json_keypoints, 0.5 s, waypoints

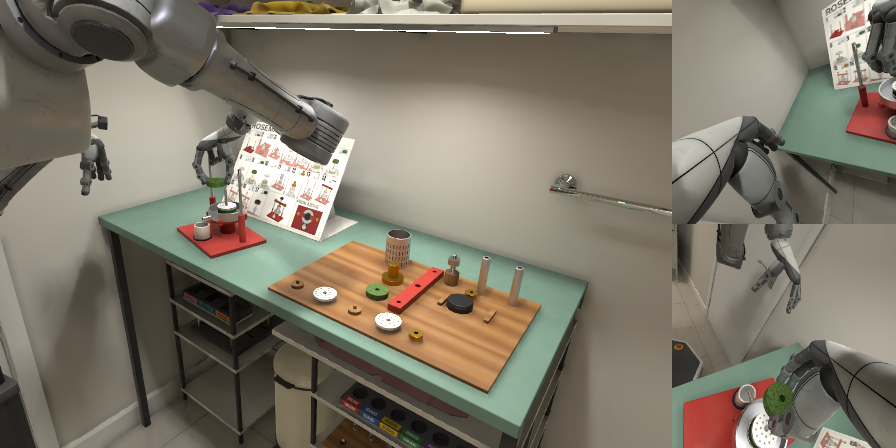R 567 39 1021, -1 -1 -100, -28 96 0, 43, tips 14 20 134, 26 78 135, 6 79 135, -11 46 60. L 371 238 1031, 0 0 -100, -82 -57 0, 104, tips 9 10 133, 25 -112 135, 6 -113 135, -11 -113 131. Base. Camera -316 -718 1370, 84 38 -38, 43 -90 3
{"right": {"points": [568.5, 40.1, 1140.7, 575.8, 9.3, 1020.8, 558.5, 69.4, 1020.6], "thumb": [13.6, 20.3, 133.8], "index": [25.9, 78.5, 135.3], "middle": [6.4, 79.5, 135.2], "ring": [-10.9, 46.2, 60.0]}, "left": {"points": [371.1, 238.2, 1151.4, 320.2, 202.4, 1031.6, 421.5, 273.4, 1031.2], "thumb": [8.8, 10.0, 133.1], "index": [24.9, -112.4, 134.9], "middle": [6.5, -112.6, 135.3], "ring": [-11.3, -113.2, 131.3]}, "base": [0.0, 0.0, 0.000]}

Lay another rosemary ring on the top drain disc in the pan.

{"right": {"points": [590.9, 32.1, 1132.3, 599.2, 8.9, 1012.4, 582.8, 54.1, 1012.2], "thumb": [13.6, 39.3, 129.8], "index": [24.8, 68.9, 133.4], "middle": [6.0, 70.0, 132.9], "ring": [-10.9, 46.1, 60.4]}, "left": {"points": [370.6, 237.0, 1151.7, 319.7, 201.4, 1031.9, 420.9, 272.4, 1031.6]}, "base": [0.0, 0.6, 0.000]}
